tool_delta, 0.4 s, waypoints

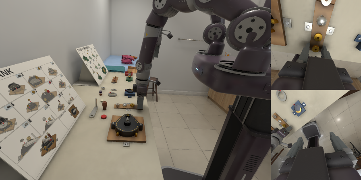R 130 129 898, 0 100 0, 40 0 92, 94. L 51 366 670, 0 100 0, -2 0 100, 43. Base. Camera 387, 3 38 92, 100 -7 0

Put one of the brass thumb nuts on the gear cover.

R500500500 L500500500500500500460 B500500500
